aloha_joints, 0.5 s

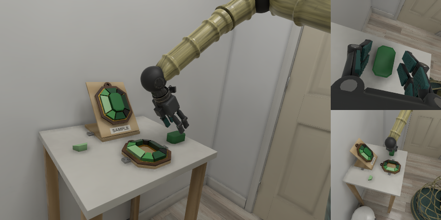R joints 117 21 40 109 94 83 165, 684 -202 73, 1 -62 -79, -100 -1 0, 67. Torso joints 627. Base. Camera 196 348 325, 69 -68 -26, -68 -73 11
[2.042, 0.361, 0.702, 1.895, 1.643, 1.455, 2.876, 0.60, 0.627, 0.000, 0.000, 0.000]

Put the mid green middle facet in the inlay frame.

[2.046, 0.377, 0.684, 1.909, 1.623, 1.448, 2.867, 0.60, 0.627, 0.000, 0.000, 0.000]
